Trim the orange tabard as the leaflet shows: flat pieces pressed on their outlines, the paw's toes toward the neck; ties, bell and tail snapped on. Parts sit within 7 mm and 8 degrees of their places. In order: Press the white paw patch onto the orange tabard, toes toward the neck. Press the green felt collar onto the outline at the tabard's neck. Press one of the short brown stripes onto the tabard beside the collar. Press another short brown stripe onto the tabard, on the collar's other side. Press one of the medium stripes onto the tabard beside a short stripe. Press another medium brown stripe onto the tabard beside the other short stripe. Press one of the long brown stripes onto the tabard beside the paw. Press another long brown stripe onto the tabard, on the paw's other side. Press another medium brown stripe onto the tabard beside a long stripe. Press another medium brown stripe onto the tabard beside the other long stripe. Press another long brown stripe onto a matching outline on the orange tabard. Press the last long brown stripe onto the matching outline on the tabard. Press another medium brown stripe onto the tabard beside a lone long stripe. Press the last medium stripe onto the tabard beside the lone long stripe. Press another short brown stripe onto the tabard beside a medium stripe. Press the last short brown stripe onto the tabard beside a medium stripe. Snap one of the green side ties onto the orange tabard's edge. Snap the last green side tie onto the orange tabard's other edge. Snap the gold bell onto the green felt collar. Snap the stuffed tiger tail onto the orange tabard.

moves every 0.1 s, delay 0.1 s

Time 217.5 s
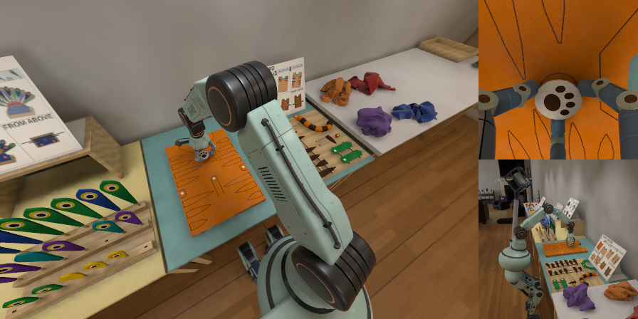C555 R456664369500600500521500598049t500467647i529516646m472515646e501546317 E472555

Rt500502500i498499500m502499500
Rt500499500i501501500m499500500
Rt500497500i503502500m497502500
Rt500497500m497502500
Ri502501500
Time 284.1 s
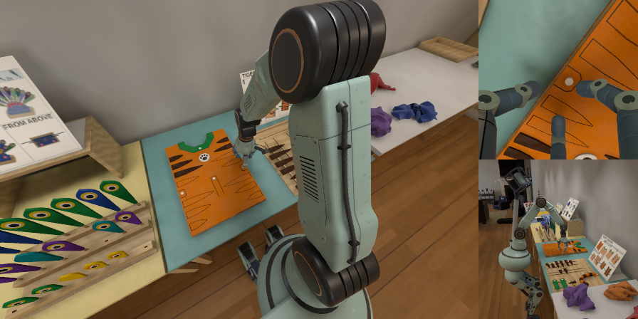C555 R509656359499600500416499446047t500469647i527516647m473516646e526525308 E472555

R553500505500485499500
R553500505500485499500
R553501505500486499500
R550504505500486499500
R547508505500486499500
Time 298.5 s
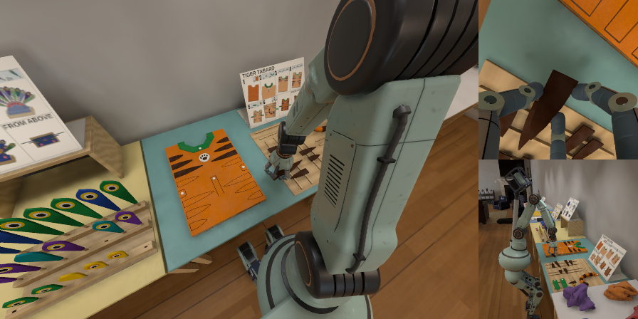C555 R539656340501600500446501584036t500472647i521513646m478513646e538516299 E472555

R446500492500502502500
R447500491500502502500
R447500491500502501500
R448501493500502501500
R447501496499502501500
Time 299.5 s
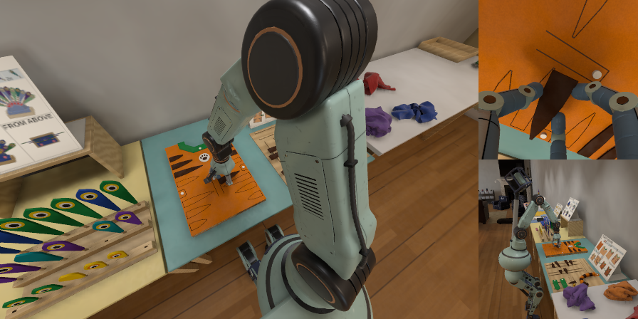C555 R482656335501600501453500588036t500472647i522513646m478513646e516522298 E472555

R446501501500502501500
R447500501500502501500
R448500501500502501500
R450504501500502501500
R453507501
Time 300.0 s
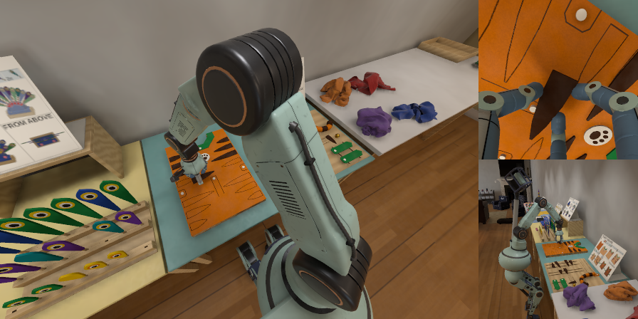C555 R453656336501600500457500590036t500472647i522513646m478513646e502530300 E472555

R463509500500501501500
R476510500
R489507501
hold
R500500500
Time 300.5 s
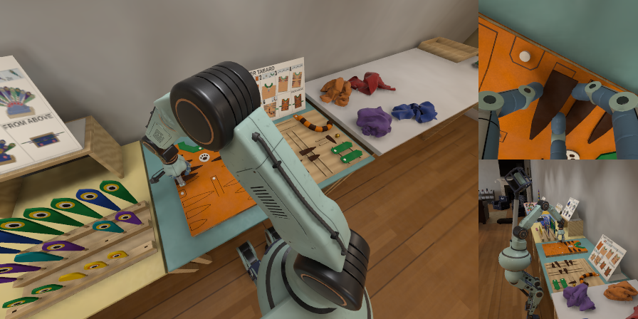C555 R437661336500600500459500591036t500472647i522513646m478513646e492539302 E472555

hold
R500501500500501500500
R500505500500502500500
R499510501500503500500
R499511501
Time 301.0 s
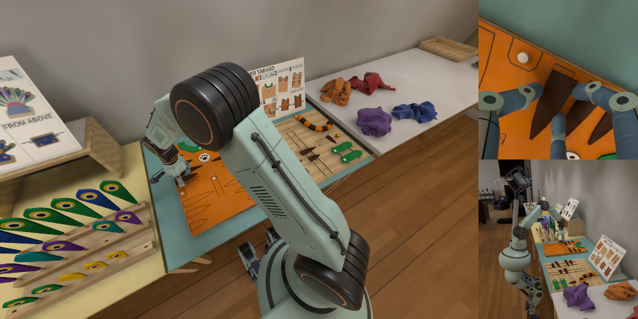C555 R437661336500600500460500592036t500472647i522513646m478513646e492540302 E472555

R500508500t500504499i500498500m501497500
Rt500501500i500499500m500499500
R500501500t500499500i501501500m499500500
Rt500497500i503502500m497502500
hold
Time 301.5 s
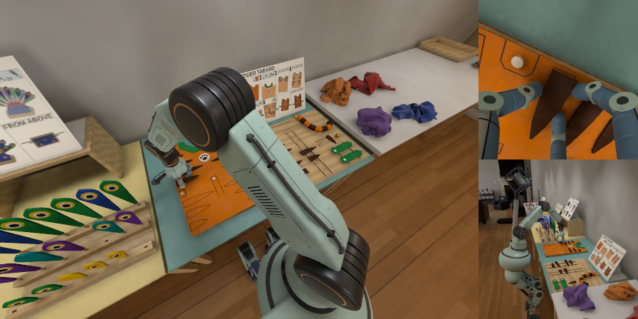C555 R436665336500600500461500592038t500471647i522513646m477514647e490542303 E472555

hold
hold
Ri501500500
R500499500i502500500m499500500
R500495500
R501491499
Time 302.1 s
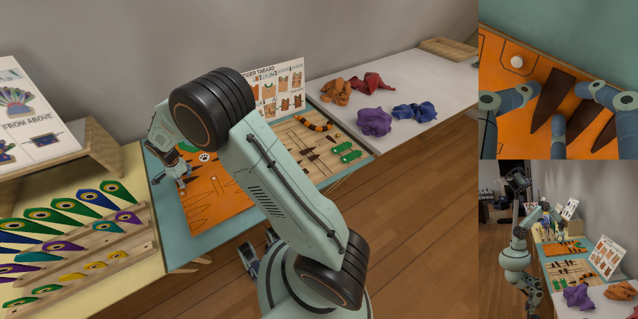C555 R436664336500600500461500592045t500469647i526515646m474515647e491542303 E472555

R505493495
R510497491
R510500491
R508504492
R505508495
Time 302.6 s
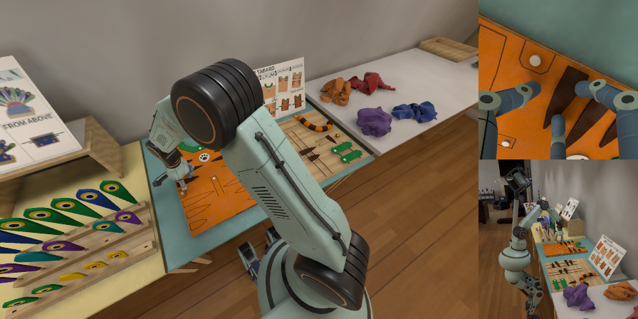C555 R440662333500600500461500592045t500469647i526515646m474515647e493538301 E472555

R501509499
R500506500
hold
Ri500501501
Rm499501501
R500503500m499502501
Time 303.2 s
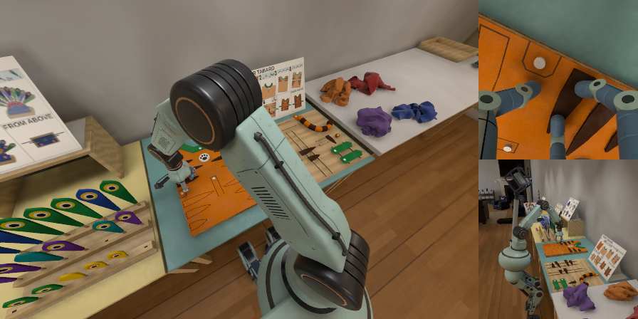C555 R440664332500600501461499592045t500469647i526515646m474514646e493538301 E472555

R502495500
R506485500i501501501m499502502
R522480503m500500501
R540482505500499500500m501499500
R551489507
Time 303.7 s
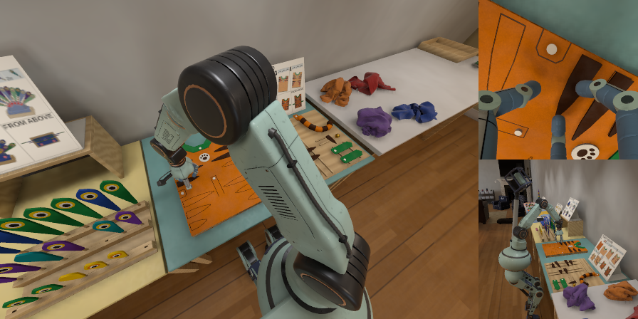C555 R450657333499600500461499592046t500469647i527516647m473516647e500531299 E472555

R555495507500499499500
R555499507500498499500
R555500507
R555500507500499499500
R555500507500498499500
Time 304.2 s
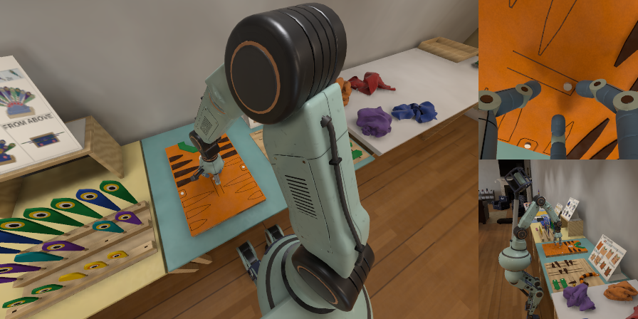C555 R477656337499600500459499591046t500469647i527516647m473515647e513524299 E472555

R555500507
R555501508500499499500
R556501509500498499500
R554500510
R554500510500499499500
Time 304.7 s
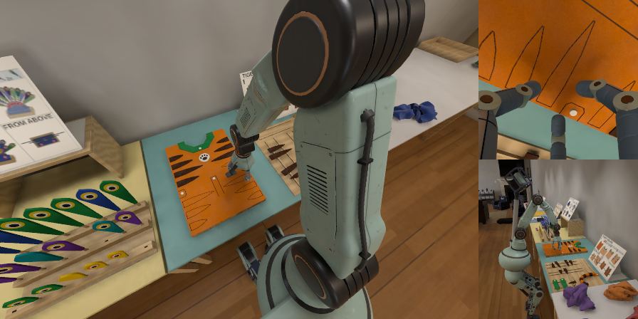C555 R507656341499600500456500590046t500469647i527516647m473515647e525519299 E472555

R555500510500498499500
R556500510
R556500509500499499500
R556500508500498499500
R555500507
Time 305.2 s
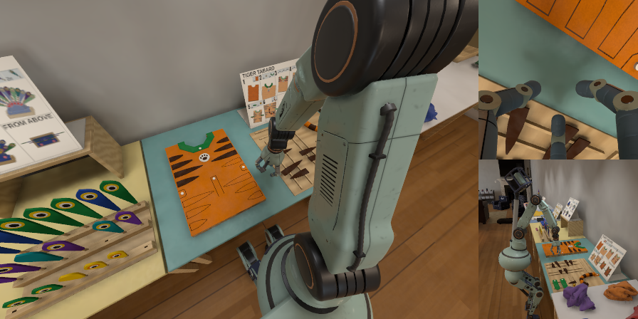C555 R537656346499600500453500588046t500469647i527516647m473515647e536518302 E472555

R555500505501499498500
R556501504501498498500
R553504504
R551507504500499499500
R540509503499499499500
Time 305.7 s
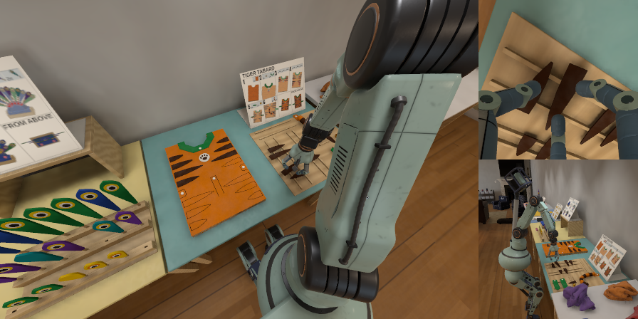C555 R566657349499600501451499587046t500469647i527516647m473515647e548519305 E472555

R526510502
R513507502
R504503501
hold
hold
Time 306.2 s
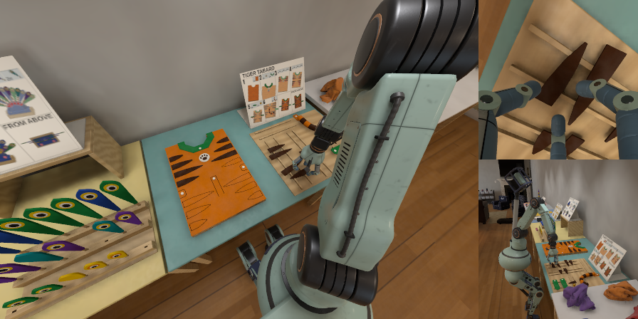C555 R576660349500600500450500587046t500469647i527516647m473515647e554522310 E472555

R500509501
R500518502
R500519503
R500514501
R500509500
